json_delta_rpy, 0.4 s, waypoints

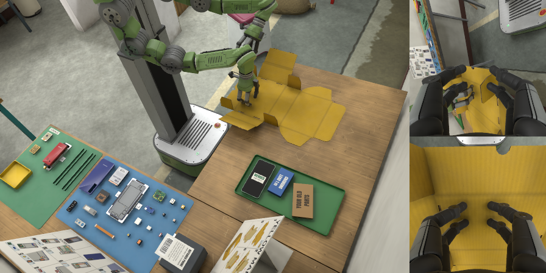R 517 -36 17, 1 0 -100, 0 100 0, 35, tips 19 -26 146, 18 25 146, -18 25 146, -18 -26 146. L 400 137 90, -15 -73 -67, 16 65 -74, 41, tips 18 28 146, 18 -29 147, -18 -28 147, -18 26 146. Base. Camera 1039 -876 1128, -43 41 -80, 83 53 -17

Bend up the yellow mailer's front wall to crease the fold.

{"right": {"position": {"x": -2.4, "y": -1.0, "z": -15.2}, "rotation": {"roll": 0.1, "pitch": 0.6, "yaw": 0.0}, "grip": 0.30, "thumb": {"thumb_x": -0.2, "thumb_y": -0.6, "thumb_z": 0.3}, "index": {"index_x": 0.0, "index_y": 1.5, "index_z": 0.7}, "middle": {"middle_x": 0.0, "middle_y": 1.9, "middle_z": 0.8}, "ring": {"ring_x": 0.0, "ring_y": -1.2, "ring_z": 0.6}}, "left": {"position": {"x": -26.3, "y": -25.3, "z": -66.6}, "rotation": {"roll": -0.3, "pitch": 0.5, "yaw": -8.1}, "thumb": {"thumb_x": 0.0, "thumb_y": -0.2, "thumb_z": 0.4}, "index": {"index_x": 0.0, "index_y": -0.3, "index_z": 0.4}, "middle": {"middle_x": 0.0, "middle_y": -0.6, "middle_z": 0.1}, "ring": {"ring_x": 0.0, "ring_y": 2.0, "ring_z": 0.0}}}
